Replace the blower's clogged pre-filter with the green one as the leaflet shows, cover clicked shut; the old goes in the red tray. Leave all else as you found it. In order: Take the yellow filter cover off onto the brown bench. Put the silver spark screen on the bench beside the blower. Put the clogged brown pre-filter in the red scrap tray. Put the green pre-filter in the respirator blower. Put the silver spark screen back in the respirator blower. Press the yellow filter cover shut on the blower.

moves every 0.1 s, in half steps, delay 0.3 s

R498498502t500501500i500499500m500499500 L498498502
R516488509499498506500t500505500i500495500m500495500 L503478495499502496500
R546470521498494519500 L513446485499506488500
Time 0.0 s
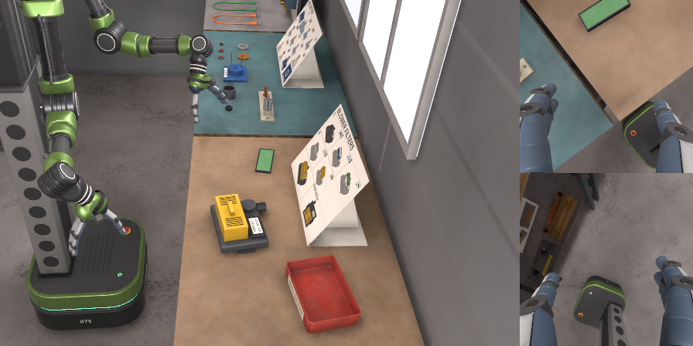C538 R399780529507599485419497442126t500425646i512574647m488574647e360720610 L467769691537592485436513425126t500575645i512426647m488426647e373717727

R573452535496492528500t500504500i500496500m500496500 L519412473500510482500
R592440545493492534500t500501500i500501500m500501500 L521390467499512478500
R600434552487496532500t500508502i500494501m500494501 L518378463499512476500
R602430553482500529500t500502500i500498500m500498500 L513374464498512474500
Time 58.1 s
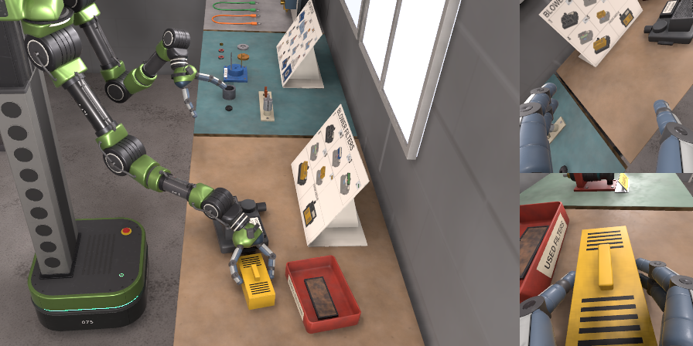C538 R512794512521559422403500474072t500455645i512545646m488545647e408752593 L467746672573562471436547439126t500575645i512426647m488426647e379764719

Rt500525495i500481498m500481498
Rt500534492i500474496m500474496
hold
Rt500533491i500472495m500472495
hold
R496492501
R498470500
R498440500
R498406502
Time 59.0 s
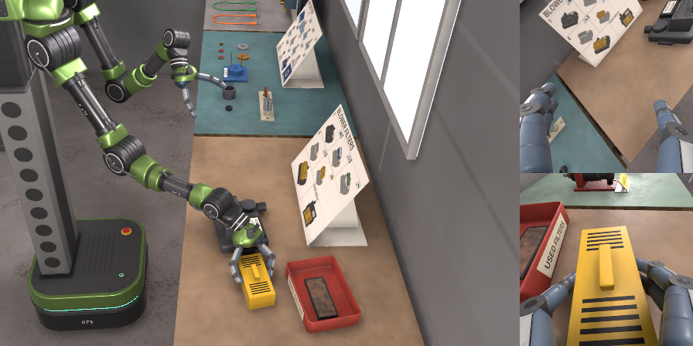C538 R512794512521559422404500474067t500459645i512543646m488543647e408752593 L467746672573562471436547439126t500575645i512426647m488426647e379764719

R495386507502500500500
R486386530
R476404559
R463440590500502500500
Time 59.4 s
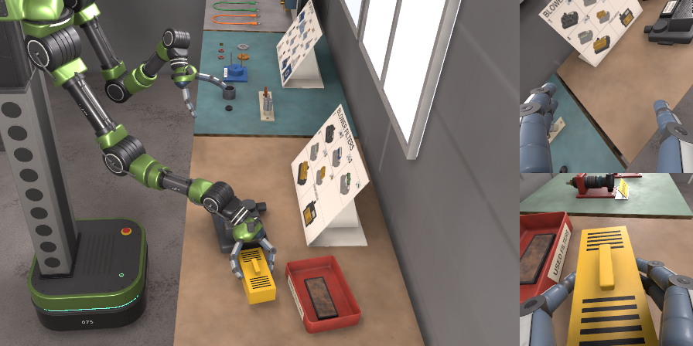C538 R512786512521559422404500474067t500459645i512543646m488543647e407752593 L467746672573562471436547439126t500575645i512426647m488426647e379764719

R457470610
R451494622500502502500
R452504625
R450508626
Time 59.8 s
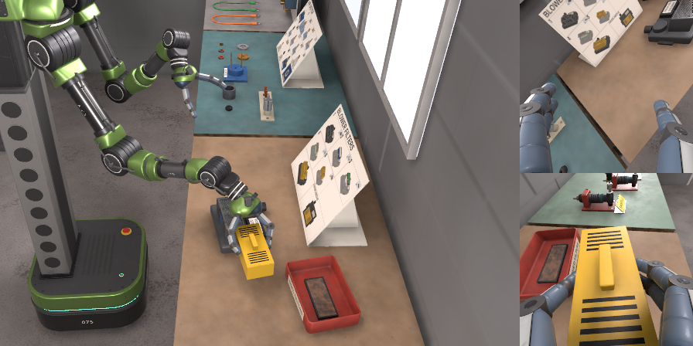C538 R509769520522559422404500474067t500459645i512543646m488543647e404755597 L467746672573562471436547439126t500575645i512426647m488426647e379764719

R452508625502502500500
R453508621
R456506614
R462506597500502502500
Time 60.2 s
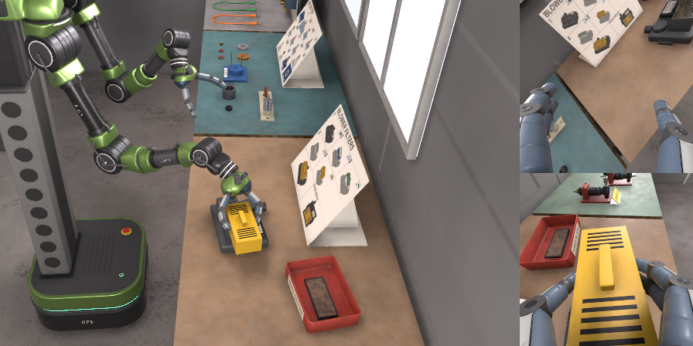C538 R501769542521560422403500474067t500459645i512543646m488543647e394763608 L467746672573562471436547439126t500575645i512426647m488426647e379764719

R470504576
R481502545
hold
hold
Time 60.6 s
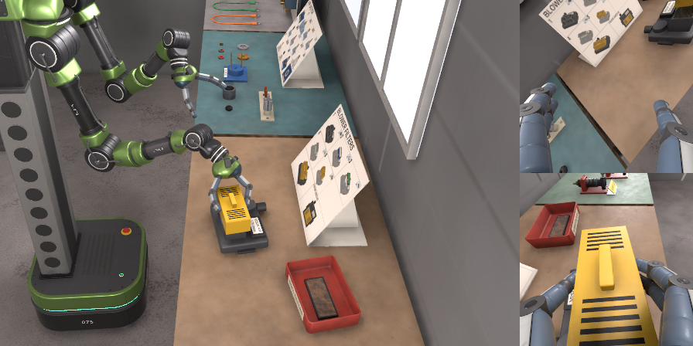C538 R493770562520560423403500475067t500459645i512543646m488543647e385767616 L467746672573562471436547439126t500575645i512426647m488426647e379764719

R497500503
hold
R498500502
R505504503
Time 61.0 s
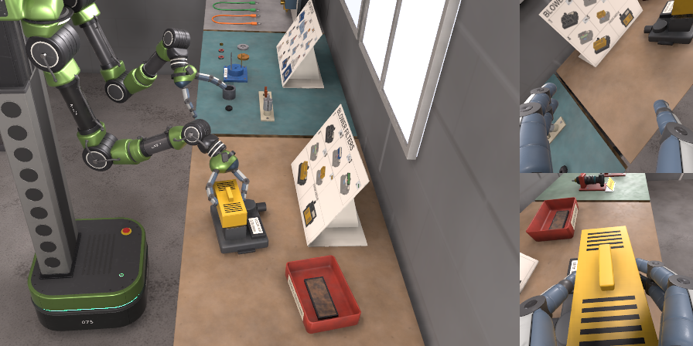C538 R491771567519560423403500475067t500459645i512543646m488543647e383767617 L467746672573562471436547439126t500575645i512426647m488426647e379764719

R510508506498502500500
R508508507
R505506505
R500508502
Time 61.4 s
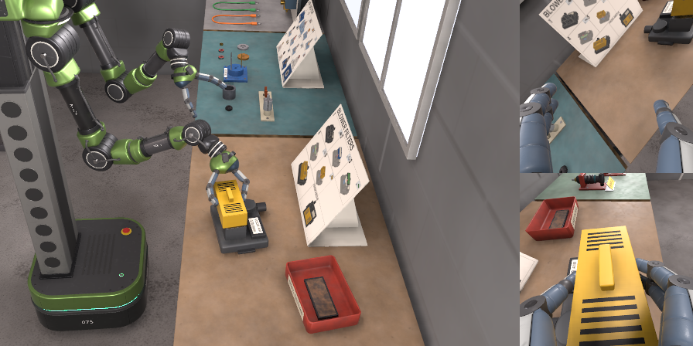C538 R491771568519560423403500475067t500459645i512543646m488543647e383767617 L467746672573562471436547439126t500575645i512426647m488426647e379764719

R498514500
R496518501
R496516501
R498510500
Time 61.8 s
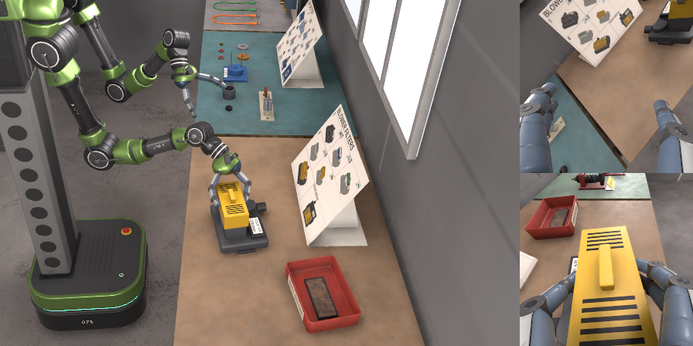C538 R493773568519560422403499476067t500459645i512543646m488543647e384767617 L467746672573562471436547439126t500575645i512426647m488426647e379764719

hold
hold
R497498503
hold
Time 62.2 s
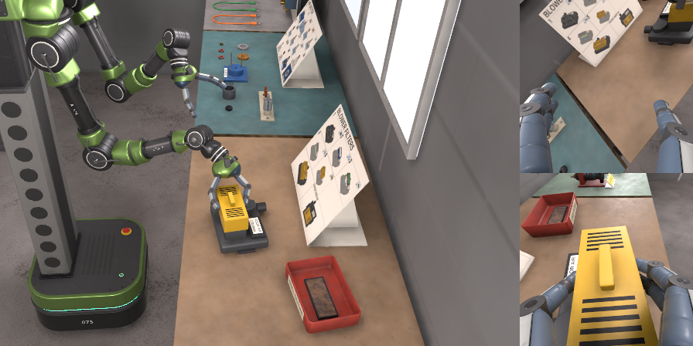C538 R493776568519560422403499476067t500459645i512543646m488543647e383767618 L467746672573562471436547439126t500575645i512426647m488426647e379764719

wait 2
R498516502
R498534500
R498546500
R498544500
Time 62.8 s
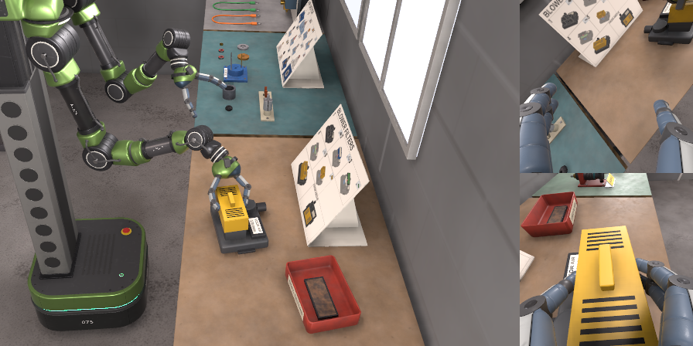C538 R492777568519560422403499476067t500459645i512543646m488543647e383768618 L467746672573562471436547439126t500575645i512426647m488426647e379764719

R498536502
R498526502
R498520502
R497524503
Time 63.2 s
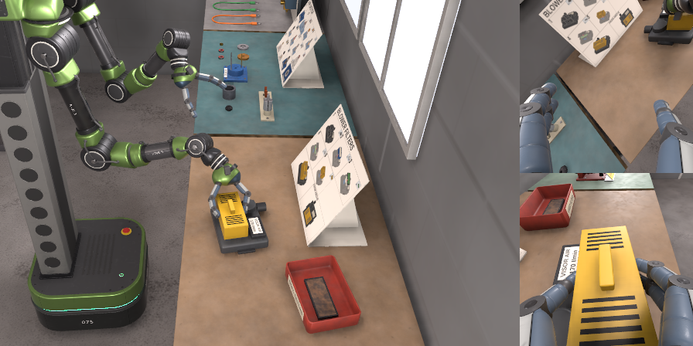C538 R492785568518560422403499476067t500459645i512543646m488543647e381768618 L467746672573562471436547439126t500575645i512426647m488426647e379764719

R498526500
R498530500
hold
hold
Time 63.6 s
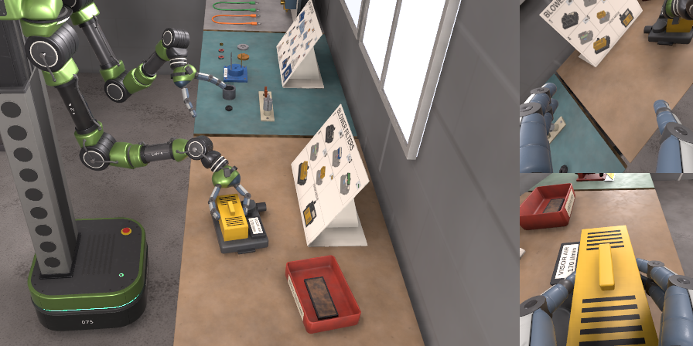C538 R493786568519559421403500476067t500459645i512543646m488543647e381768618 L466746673573562471436547439126t500575645i512426647m488426647e379764719

hold
R496516501
R496504501
R496498501
R496494501
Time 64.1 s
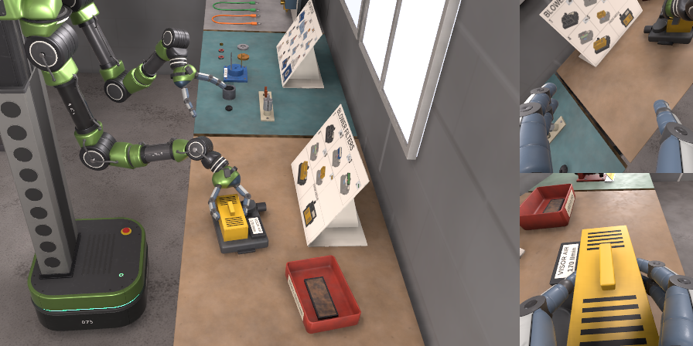C538 R493786568519558421403499476067t500460644i512544646m488544646e381768618 L466746673573562471436547439126t500575645i512426647m488426647e379764719

hold
R497494503
hold
hold
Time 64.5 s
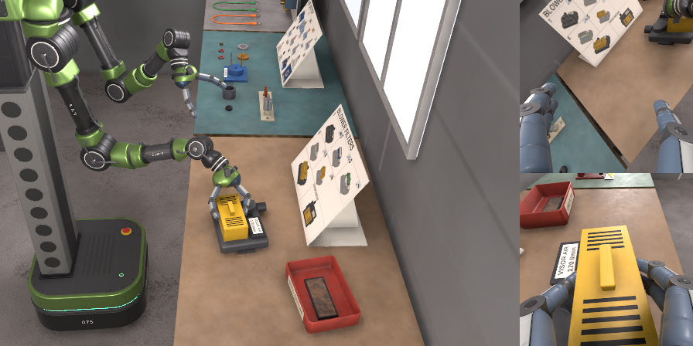C538 R493786568518560422403499476067t500460644i512544646m488544647e381768618 L467747672573562471436547439126t500575645i512426647m488426647e379764719

R498498502t500517498i500485499m500486499
Rt500501500i500500501m500500501
Rt500498500i500501500m500501500
R497494503t500497500i500503500m500502500
R496474509t500497500i500503500m500503500
R494450518t500491500i500507500m500508500
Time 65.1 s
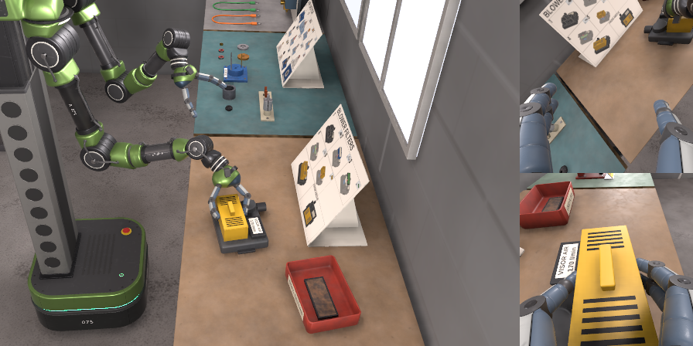C538 R493786568518560422403499476070t500458645i512545647m488545647e381768618 L467746672573562471436547439126t500575645i512426647m488426647e379764719

R486422530t500483500i500513500m500514500
R477404542t500486501i500510500m500510500
R468394550
R463396553m500501499
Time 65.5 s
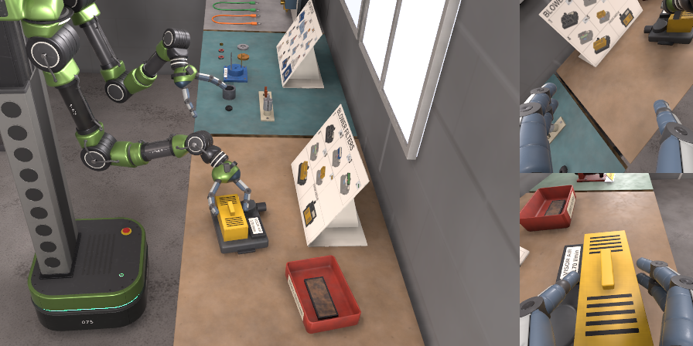C538 R492781570519560422403499476081t500452645i512550647m488550647e381768618 L467746672573562471436547439126t500575645i512426647m488426647e379764719

R464410549
R468430540
R479456525
hold
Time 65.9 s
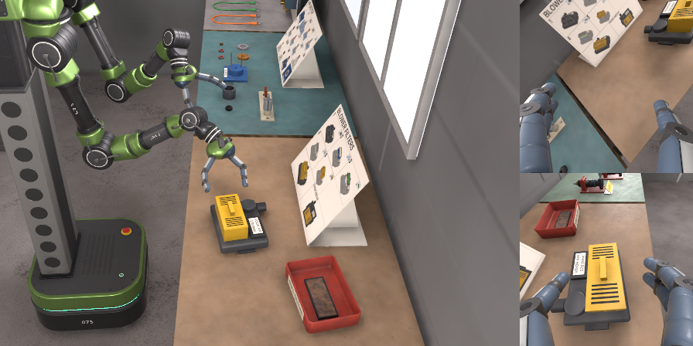C538 R487763578519560422403499476100t500440646i512558647m488558647e382768620 L467746672573562471436547439126t500575645i512426647m488426647e379764719

hold
hold
hold
hold
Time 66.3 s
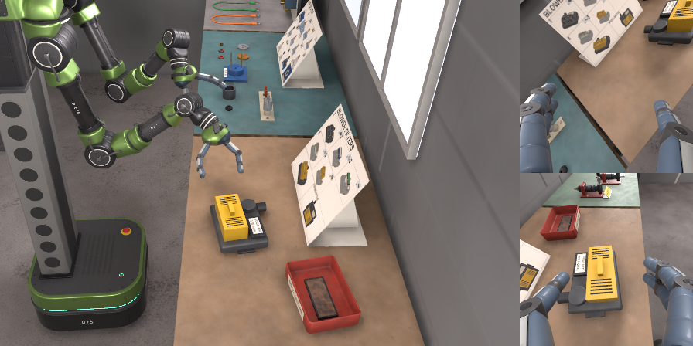C538 R484755583519560422403499476100t500440646i512558647m488558646e383768621 L467746672573562471436547439126t500575645i512426647m488426647e379764719

hold
hold
hold
hold
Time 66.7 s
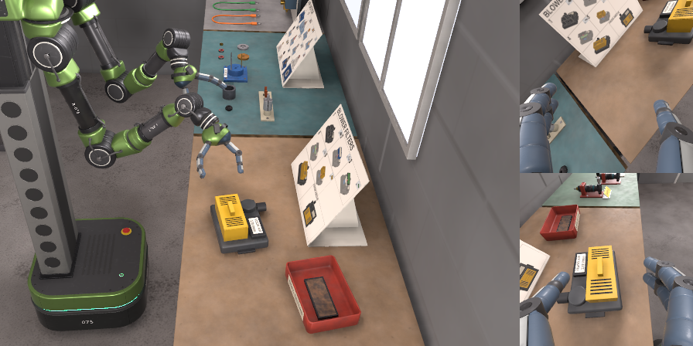C538 R484755582519560422403499476100t500440646i512558647m488558646e383768621 L467746672573562471436547439126t500575645i512426647m488426647e379764719

hold
hold
hold
hold
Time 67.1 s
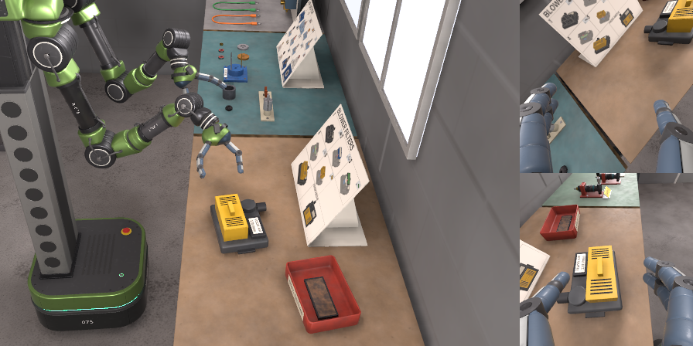C538 R484755583519560422403499476100t500440646i512558647m488558646e383768621 L467746672573562471436547439126t500575645i512426647m488426647e379764719

done
